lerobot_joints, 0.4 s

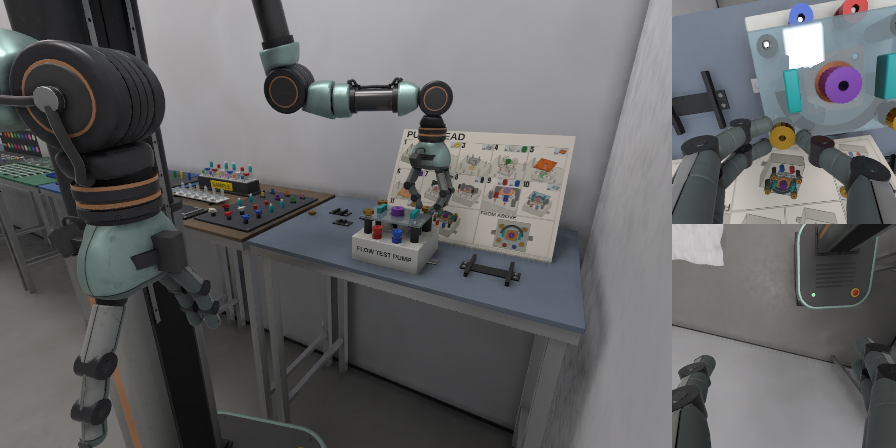R joints -44 19 125 13 -80 -79, 182 -290 137, 0 0 -100, 0 100 0, 126, tips 0 -75 146, 12 74 147, -12 74 147. L joints 2 10 88 10 -91 -30, 430 300 121, 0 0 -100, -87 49 0, 21, tips 0 19 144, 12 -19 146, -12 -18 146. Torso joints 945. Base. Camera 412 -512 374, -22 91 -35, 97 23 -2
{"right_j1.pos": -44.1, "right_j2.pos": 18.6, "right_j3.pos": 125.3, "right_j4.pos": 13.5, "right_j5.pos": -80.1, "right_j6.pos": -79.2, "right_grip.pos": 100, "right_thumb_x.pos": 0.0, "right_thumb_y.pos": -74.9, "right_thumb_z.pos": 145.6, "right_index_x.pos": 11.5, "right_index_y.pos": 73.6, "right_index_z.pos": 146.7, "right_middle_x.pos": -11.5, "right_middle_y.pos": 73.6, "right_middle_z.pos": 146.7, "left_j1.pos": 2.4, "left_j2.pos": 10.0, "left_j3.pos": 88.4, "left_j4.pos": 10.0, "left_j5.pos": -90.8, "left_j6.pos": -29.5, "left_grip.pos": 17, "left_thumb_x.pos": 0.0, "left_thumb_y.pos": 19.5, "left_thumb_z.pos": 144.2, "left_index_x.pos": 11.5, "left_index_y.pos": -18.6, "left_index_z.pos": 145.6, "left_middle_x.pos": -11.5, "left_middle_y.pos": -18.3, "left_middle_z.pos": 145.8, "t1.pos": 945.0, "forward.pos": 0.0, "left.pos": 0.0, "turn_left.pos": 0.0}

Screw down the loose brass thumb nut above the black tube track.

{"right_j1.pos": -44.1, "right_j2.pos": 18.6, "right_j3.pos": 125.3, "right_j4.pos": 13.5, "right_j5.pos": -80.1, "right_j6.pos": -79.2, "right_grip.pos": 100, "right_thumb_x.pos": 0.0, "right_thumb_y.pos": -74.9, "right_thumb_z.pos": 145.6, "right_index_x.pos": 11.5, "right_index_y.pos": 73.6, "right_index_z.pos": 146.8, "right_middle_x.pos": -11.5, "right_middle_y.pos": 73.6, "right_middle_z.pos": 146.8, "left_j1.pos": 2.5, "left_j2.pos": 9.7, "left_j3.pos": 88.3, "left_j4.pos": 9.7, "left_j5.pos": -90.9, "left_j6.pos": 21.6, "left_grip.pos": 13, "left_thumb_x.pos": 0.0, "left_thumb_y.pos": 17.7, "left_thumb_z.pos": 145.2, "left_index_x.pos": 11.5, "left_index_y.pos": -15.7, "left_index_z.pos": 146.6, "left_middle_x.pos": -11.5, "left_middle_y.pos": -15.5, "left_middle_z.pos": 146.8, "t1.pos": 945.0, "forward.pos": 0.0, "left.pos": 0.0, "turn_left.pos": 0.0}
